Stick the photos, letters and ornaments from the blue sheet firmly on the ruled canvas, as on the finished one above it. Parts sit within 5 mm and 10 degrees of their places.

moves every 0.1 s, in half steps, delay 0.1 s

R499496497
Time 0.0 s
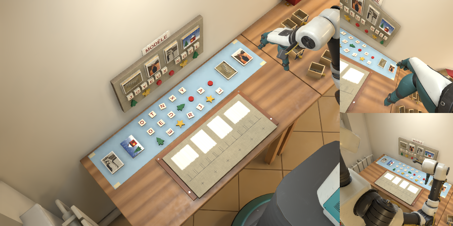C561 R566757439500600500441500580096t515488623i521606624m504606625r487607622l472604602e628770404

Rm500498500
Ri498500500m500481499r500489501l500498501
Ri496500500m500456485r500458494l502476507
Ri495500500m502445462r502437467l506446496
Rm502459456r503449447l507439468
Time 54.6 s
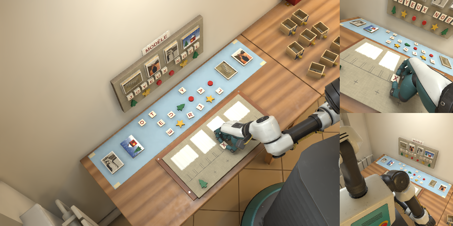C561 R524820387476594477432500573010t517529607i518563608m506544566r490542559l479540553e629778406

Ri500498499
Rt500501500i500499500
Rt500498500i500502500
Rt500495501i500504500
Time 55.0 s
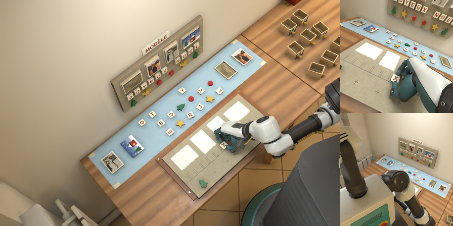C561 R524820387476594477432501573010t517529607i518563608m506544566r490542559l479540553e629778406

Rt500496500i500505500
Rm500500504r500499503l500500502
Rt499500499i499502500m500500506r500498503
Rm500500506r500498504
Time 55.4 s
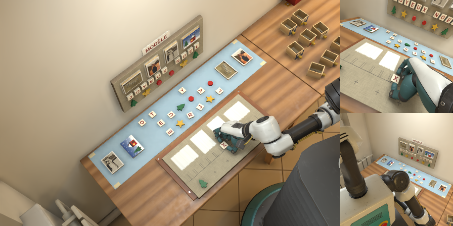C561 R524820387476594477432501573016t517524607i518568608m506544567r490542560l479540554e629778406

R499494497502500496500t500501499m500500504r500499503l500500502
R500488496505500487500
R500482491509498475500r500500502
R506484485513498464500m500500501r500500502l500500502
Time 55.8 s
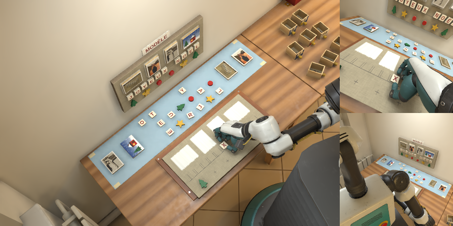C561 R524819387479595478432502573016t517525606i517569608m506543573r490540564l478540557e627779405

R509488480513496459500
R512494479511496463500
R510498482509498471500l501499501
Rl501499501
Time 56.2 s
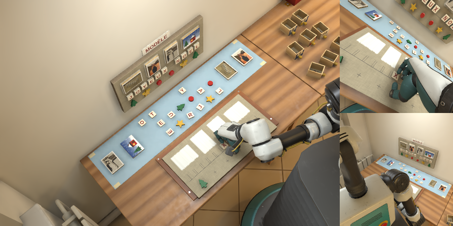C561 R527817384504599486432513572016t517525606i517569608m506543574r490540566l478540558e617787395

R503502495503500495500
R501508498
R501512498
R501514498
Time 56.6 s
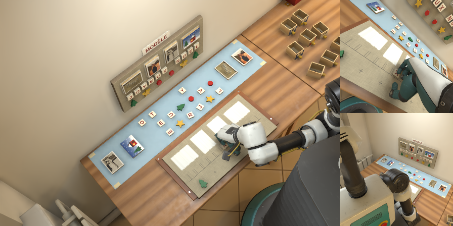C561 R528818383511599488433516573016t517525606i517569608m506543574r490540566l479539559e614788390

R501514498
hold
R502508496
R502502496i499503503
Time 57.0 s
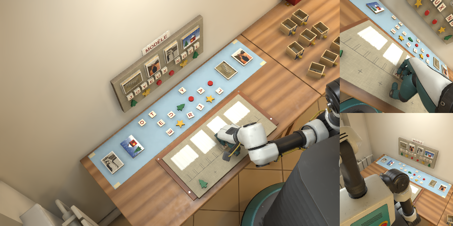C561 R528819384509599489433514573015t517525606i518567606m506543574r490540566l479539559e615788390

R503496495
R500488496i499503503
R500486496
hold
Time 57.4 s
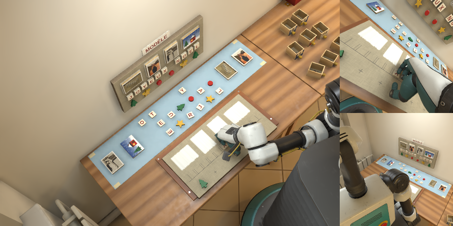C561 R528818383510599489433515573016t517525606i517569609m506543574r490540566l479539559e615788390

Ri500499499
hold
hold
R494482499500498500500t499490502i499510501
R482468499500494500500t497485510i498517511
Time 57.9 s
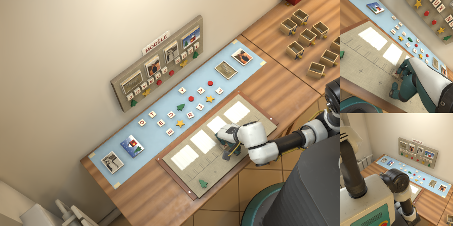C561 R528817383511599488433516573016t517525606i517569608m506543574r490540566l479539559e614788390

R458458502502488501500t497484512
R432460504504478502500
R406466505503466504500t498496504i500502502
R390474506503458504500
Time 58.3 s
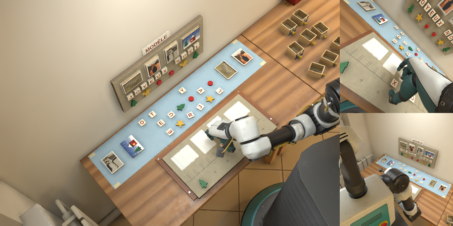C561 R518810384511599491425514565042t514508618i515586619m506543574r490540566l479539559e604789395

R381480505503450506500t501500500
R381486505503444506500
R383492506502440508500
R385496506501438507500
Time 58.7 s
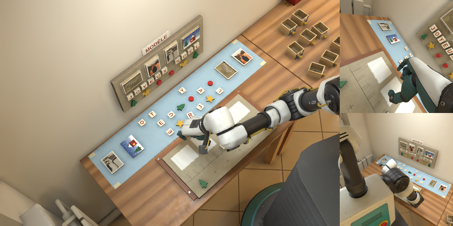C561 R495807386510599497407511535042t515508619i515587619m506543574r490540566l479539559e585783407

R387502506500438509500
R385504506500438509500
R384508507500440509500
R385512506500442509500
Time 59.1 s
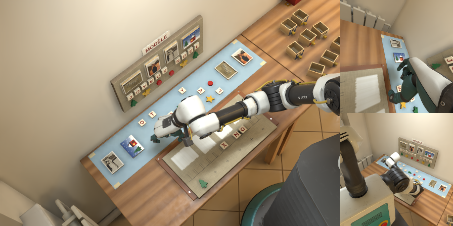C561 R472807388507600500400507493042t515508618i515586619m506543574r490540566l479539559e570777412

R387516506498446508500
R397518505498454508500
R409520505498464508500
R421524502499472506500
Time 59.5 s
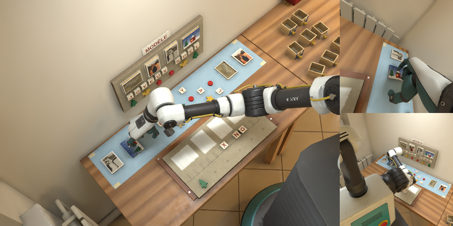C561 R449811390502600501409502459042t515508618i515586619m506543574r490540566l479539559e551770404

R443526501498480504500
R465526497499486502500
R485518499
R496506498
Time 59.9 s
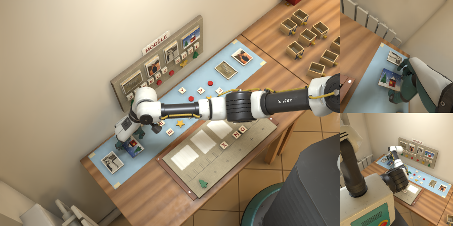C561 R438816391501600500415501448042t515508618i515586619m506543574r490540566l479539559e537761394

hold
hold
hold
hold
hold
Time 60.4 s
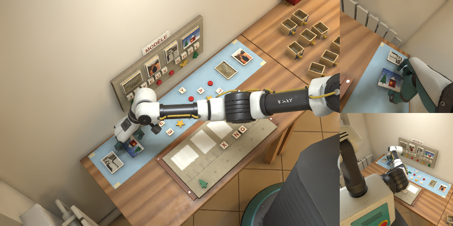C561 R438817391500600500415500448042t515508618i515586619m506543574r490540566l479539559e535760393

R505494498
hold
hold
R504496500
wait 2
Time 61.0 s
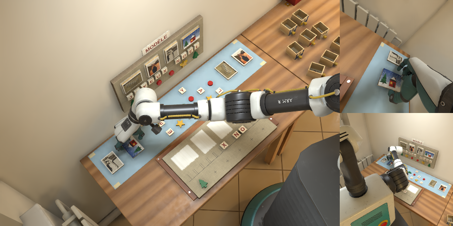C561 R438817391500600500415500448042t515508618i515586619m506543574r490540566l479539559e536761393

R506510497
R506522497
R507524495
R504512497
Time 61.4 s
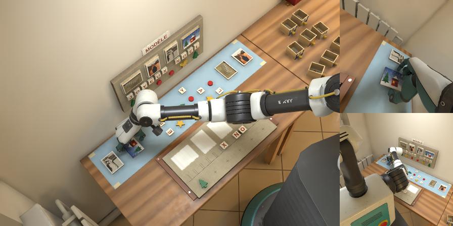C561 R439820390501600500415500448042t515508618i515586619m506543574r490540566l479539559e536761393

hold
R503498499
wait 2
R505504498t500502497i500495493
R505512498t500505493
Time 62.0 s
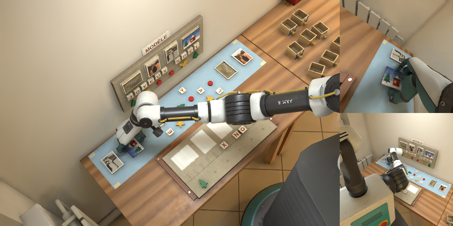C561 R439822390500600500415500448043t515507618i515586619m506543574r490540566l479539559e536761392

R505516498t500505492
R503514499t501505493i500501503
Rt501505495
R506506501500502500500t501505496
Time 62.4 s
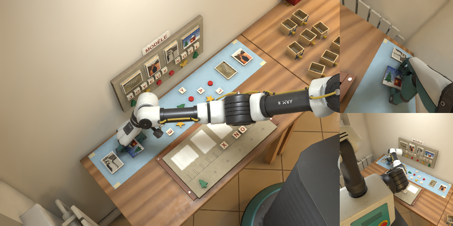C561 R438824390500600500415500448035t515513610i515583612m506543574r490540566l479539559e535760391

Rt500503502i500495498m500500499r500500499
Rt500507502i501488495m500500497r500500497l500500498
Rt500510501i502482493
Rt500509500i501487496m500500497r500500497l501500497
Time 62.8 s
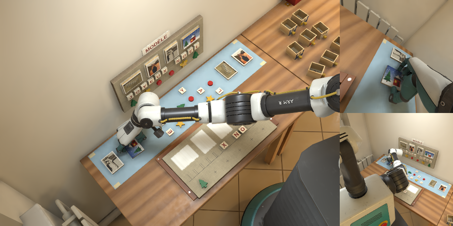C561 R438824390499600499414499448032t515516609i515581613m506544573r490540565l479539559e535760391

R507504499m500500497r500500497
R507502499t501511500m500500497r500500497l501501498
R507500499i502487498m500500497r500500497l500500498
R507498499t501512499i502487497m500500497r500500497l500500498
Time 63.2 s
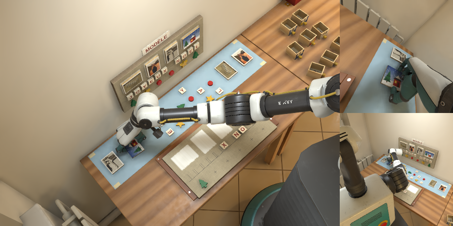C561 R438823390500600500414500448032t515515609i515580612m506544569r490540561l479540556e535760391

R505494498
R505490498m500500497r500501498l500501498
R505484498
R505478498
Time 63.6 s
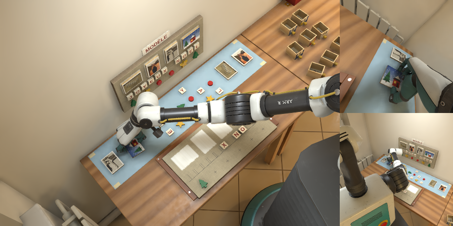C561 R439823390500600500414500448031t515515611i515579612m506544566r490540559l479540553e536761391

R507464499500502500500t501513496m500501498r500501499l500501498
R511450501500508500500
R527440505500518500500
R543438505500530500500t501513497r499501499
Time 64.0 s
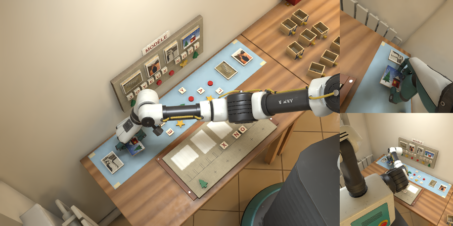C561 R439817391500600500413500450032t515515611i515578612m506544563r490541557l478541551e538763394

R560438508500538500500
R575444509500548500500
R587452511500554500500r500501499
R593466510500552500500
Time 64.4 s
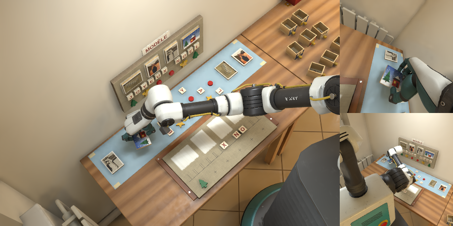C561 R450806393500600500404500473032t516515610i515578612m506545563r490542556l478541551e552770405

R586480509500544500500
R566500509498530499500
R543512505498516499500
R521512503
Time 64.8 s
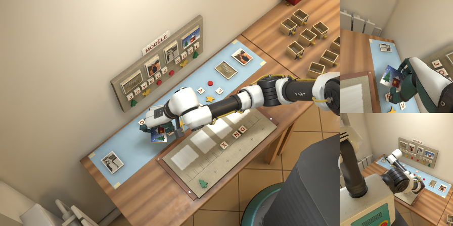C561 R467802395499600500400499504032t516515610i515578612m506545563r490543556l478541551e567773416

R507504499501502498500
hold
hold
hold
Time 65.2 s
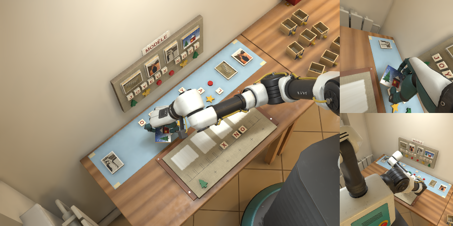C561 R469804395500600500400500507032t516515610i515578612m506545563r490543556l478541551e569773417

hold
hold
R499498497
hold
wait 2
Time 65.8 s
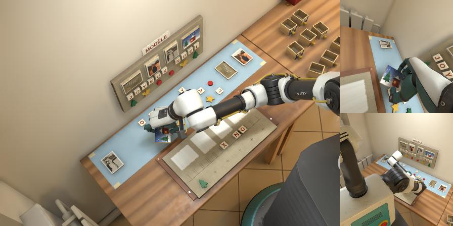C561 R469804395500600500400500507032t516515610i515578612m506545563r490543556l478541551e569773416

B498500499
B490502490
B475505476
R509492500499500502500 B460509463
B451511456
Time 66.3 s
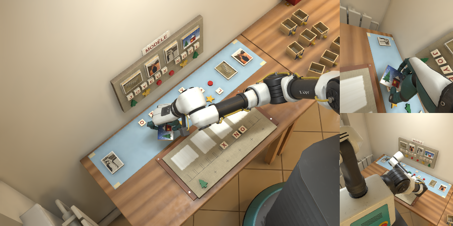C561 R474805400501600500400501510032t516515610i515578612m506545563r490543556l478541551e576773419

B451511455
B460509463
Rt500514496i502489498r500501500 B475506477
hold
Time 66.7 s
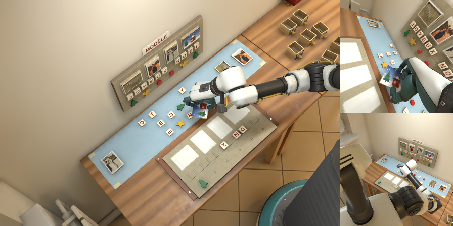C561 R507803420499600500402499522032t516515610i515578612m506545563r490543556l478541551e607773426

hold
hold
hold
hold
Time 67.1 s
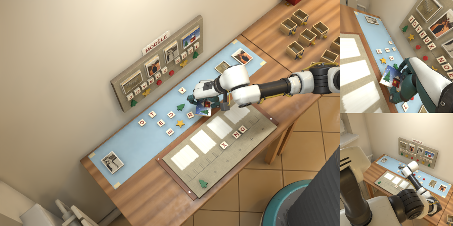C561 R507805421500600500403501523032t515515610i516579612m506545563r490543556l478542551e610773425

hold
hold
hold
hold
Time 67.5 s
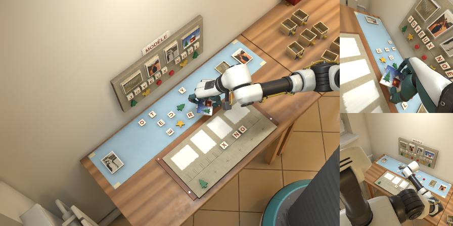C561 R509804422500600500403500523032t515515610i516579612m506545563r490543556l478541551e611773426

hold
hold
R515496497500504500500
R533498498500512500500
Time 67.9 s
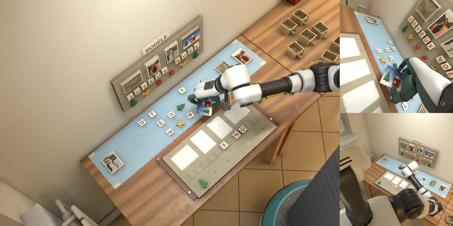C561 R508804422500600500403500523032t515515610i516579612m506545563r490543556l478542551e610773426

R556500499500526500500
R574502497500538500500
R588506498500550500500
R591512497500558500500
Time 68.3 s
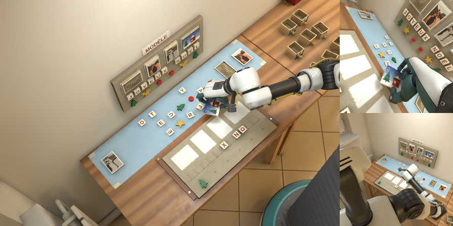C561 R518804421500600500408500538032t515515610i516579612m506545563r490543556l478541551e618773429

R586520497500556500500
R577528497501548498500
R554532498501534498500
R531532497501520498500
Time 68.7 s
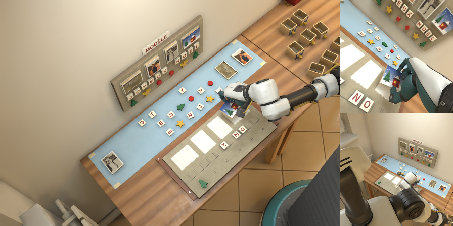C561 R535808421499600500428500569032t515515610i516579612m506545563r490543556l478542551e630777425

R514522499501508498500
hold
hold
hold
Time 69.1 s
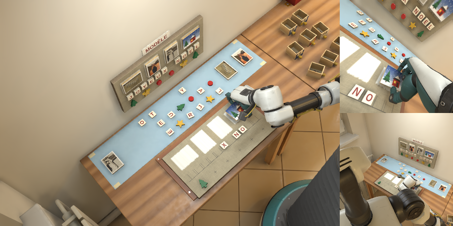C561 R539813421500600500434500575032t515515610i516579612m506545563r490543556l478542551e634780421

R496514498492508493500
R496530500486516488500
R497530501488514489500
R498516499
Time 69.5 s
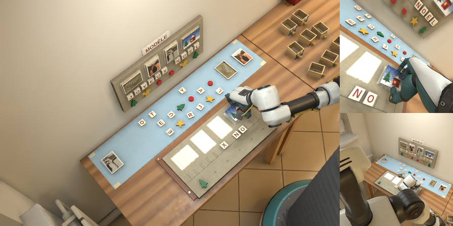C561 R539816421504600495438506579032t515515610i516579612m506545563r490543556l478542551e631780420

hold
R501498498
hold
hold
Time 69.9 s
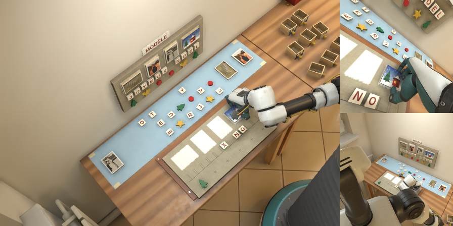C561 R539819421506600493441509580032t515515610i516579612m506545563r490543556l478542551e630781419

Rt500507498i500494499
Rt501500500i500499500
Rt500498504i500502504
Rt499498505i500503506
hold
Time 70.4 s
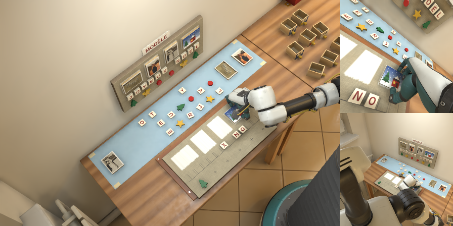C561 R539819421506600493441509580034t515514612i516580614m506545563r490543556l478541551e630781419

R501500498500500500500t500499502
hold
Ri500502501
R501498498
R501492498i500503501
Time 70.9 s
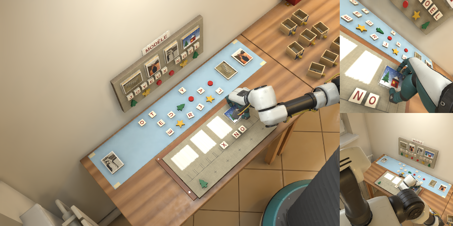C561 R539818421505600493440508580035t515512616i516581617m506545563r490543556l478542551e630781419

R501486498
R499482497t500499501i500501500m500500501r500499501l500500501
R506480489t500498501i500501499m500499505r500498503l500499503
R515480476t500497501m500498507r500497505l501497504
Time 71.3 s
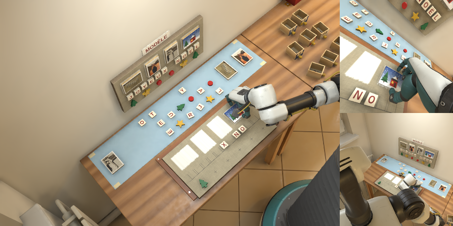C561 R539816421505600493441509580037t515512616i516583618m506545563r490543557l478541551e630780421

R525486466502500501500t500498500m500499507r500498506l501498505
R527494460i499501500m500500506r500500504l500499503
R523500467m500501504r500500502l500500502
R510502482t500499500r500500502l500500502
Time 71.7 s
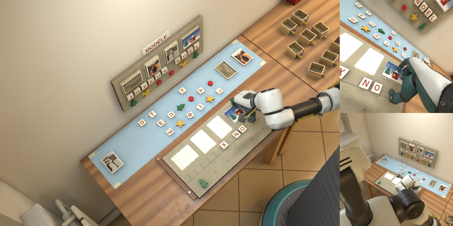C561 R544814415505600493441508580039t515510616i515584617m506543572r490541563l478539556e633783415

R503504495m500500501r500500502
R498508499m500500501r500500502l501500502
R499512497r500500502
R499514497l500500501
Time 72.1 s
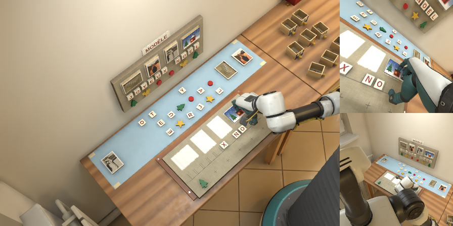C561 R544816414505600493440508580040t515509616i515585617m506544574r490540565l479539558e634784412

R501512498500500500500l500500501
hold
R502506496i501501501
R502500496
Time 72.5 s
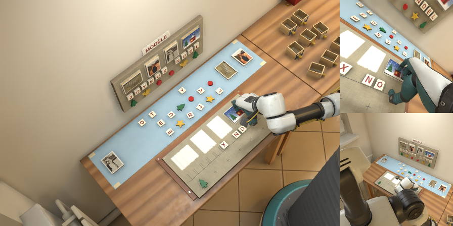C561 R544816414503600495440506580040t515509616i515584616m506544574r490540566l479539560e635785411

R502494496
R499488497i501501501
R499486497
R499488497i499500500
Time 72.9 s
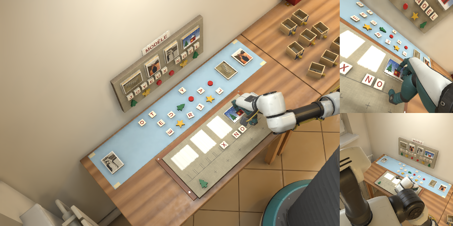C561 R544815414504600494440508580041t515509616i516585618m506544574r490540566l479539560e635784412

hold
hold
hold
R493482501t501509491i502489490
R483468507500496500500t500507497i501497500
